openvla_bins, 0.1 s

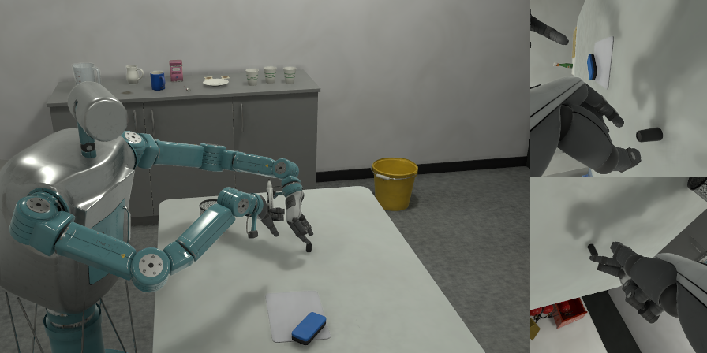R 82 110 1715, 97 5 24, -25 18 95, 0, tips 66 95 79, 23 46 57, 5 45 54. L 134 186 1871, 55 81 20, 26 -39 88, 21, tips 15 -22 125, 15 -72 125, 7 -43 74. Camera 1724, -1 -91 -40

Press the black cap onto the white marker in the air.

128 128 128 128 128 128 0 128 128 128 128 128 128 128 128 128 128 132 130 128 128 129 56 128 128 128 128 128 128 128 128 128
